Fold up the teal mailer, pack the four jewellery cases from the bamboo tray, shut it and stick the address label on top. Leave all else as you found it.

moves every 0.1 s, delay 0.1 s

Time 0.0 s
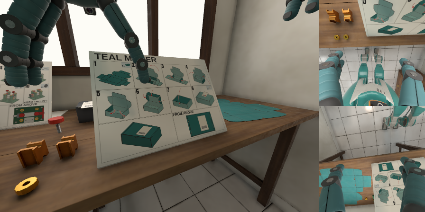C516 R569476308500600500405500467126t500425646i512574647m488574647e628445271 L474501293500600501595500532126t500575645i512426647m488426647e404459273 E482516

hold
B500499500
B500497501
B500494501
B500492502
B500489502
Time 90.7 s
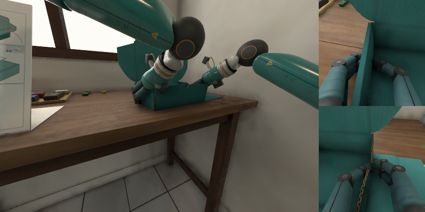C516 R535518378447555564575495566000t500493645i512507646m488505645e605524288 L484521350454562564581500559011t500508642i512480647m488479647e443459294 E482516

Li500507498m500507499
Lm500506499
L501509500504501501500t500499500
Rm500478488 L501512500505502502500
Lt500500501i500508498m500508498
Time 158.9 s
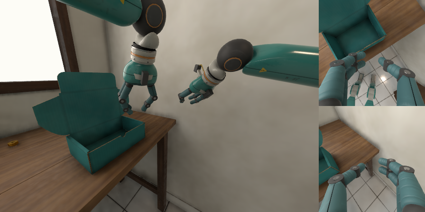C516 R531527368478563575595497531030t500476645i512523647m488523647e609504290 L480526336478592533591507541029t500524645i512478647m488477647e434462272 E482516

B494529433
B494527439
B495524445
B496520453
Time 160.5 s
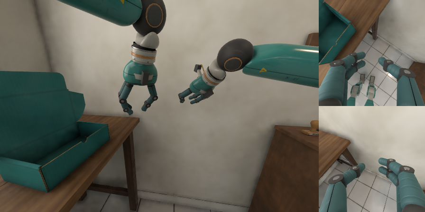C516 R532527368478563575595496530031t500476645i512523647m488523647e609504289 L480526336479592533591506541029t500524645i512478647m488477647e434462273 E482516

R500500500 E600497
L500500500 E625496
E641495
E644495
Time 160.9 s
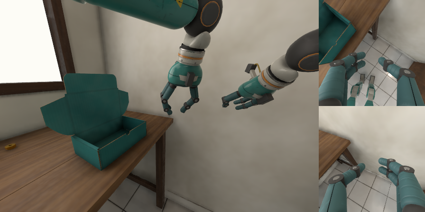C515 R579527347507563578600496494031t500476645i512523647m488523647e623504246 L520526336492592538600506505029t500524645i512478647m488477647e454462293 E503515

E634496
E611497
E578498
hold
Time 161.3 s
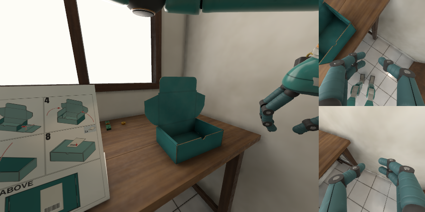C514 R631527282549563561580496440031t500476645i512523647m488523647e611504174 L575527306515592536586506449029t500524645i512478647m488477647e496462307 E537514

hold
hold
hold
hold
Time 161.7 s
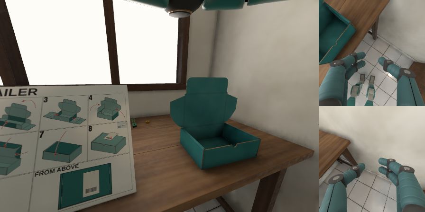C514 R637527262557563553570496429031t500476645i512523647m488523647e602504158 L586527294520592534577506437029t500524645i512478647m488477647e508462307 E546514

hold
hold
L481493512500499500500t500507500i500493500m500493500
L463485524500498500500t500515500i500485500m500485500
L455482529499497500500t500522500i500478500m500478500
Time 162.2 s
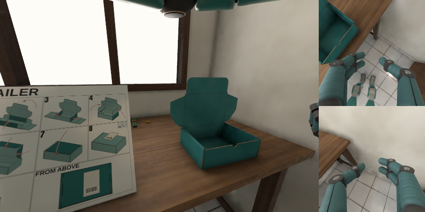C514 R637528262557563553570497429031t500476645i512523647m488523647e601504158 L580525297520592534578507438036t500527645i512474647m488474647e505461310 E546514

L455483529499496500500t500526500i500474500m500474499
L457483529499495500500t500525500i500475500m500475499
L458482529499495501500
L458482530499495501500i500491499
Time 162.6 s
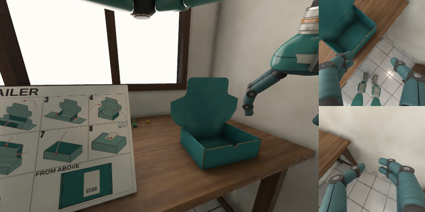C514 R637527262557563553570497429031t500476645i512523647m488523647e601504158 L561517310519592534581505442095t500557646i512445647m488445647e488455324 E546514

L458483531499494500500
L458483531499493500500
L459482531500493501500
L459482531499493501500e455489508
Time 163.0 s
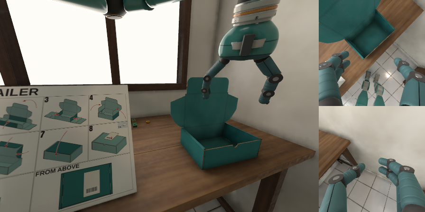C514 R637527262557563553570497429031t500476645i512523647m488523647e602504158 L543509323516593534586504450105t500562646i512440647m488440646e468451332 E546514

L459483532499492500500e454490505
L459484533499490500500
L460484532499489500500
L460486532498489500500
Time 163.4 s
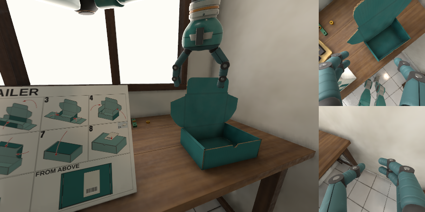C514 R637527262557563553570497429031t500476645i512523647m488523647e602504158 L525502337511593535592503462105t500562646i512440647m488440646e448447335 E546514

L459485532498488500500
L458486532499487500500
L458489531499486500500
L457492530498485499500
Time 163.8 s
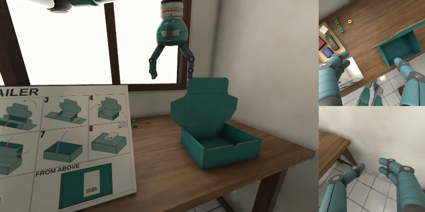C514 R637527262557563553570497429031t500476645i512523647m488523647e602504158 L506496351506594534598502479105t500562646i512440647m488440646e430447334 E546514

L454495529498485499500
L453498527498485500500e467499489
L453501525498485500500
L452506523499486500500
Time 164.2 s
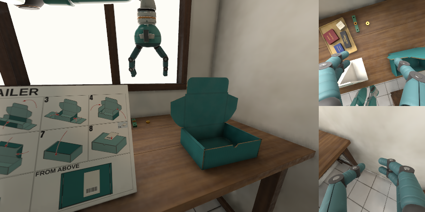C514 R637527262557563553570496429031t500476645i512523647m488523647e602504158 L485494363499595531600500502105t500562646i512440647m488440646e415447329 E546514

L452510521499487500500
L452514519499487500500
L452517518499488500500
L452521516499490499500
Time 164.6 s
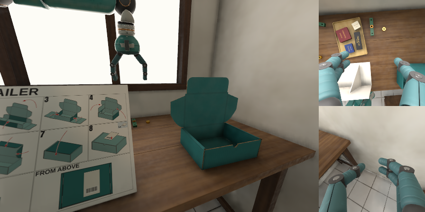C514 R637527262557563553570497429031t500476645i512523647m488523647e602504158 L464499372494596529598500522105t500562646i512440647m488440646e402449323 E546514

L453523515499491499500
L454525514499492500500
L455527513499492500500
L457529513499493500500
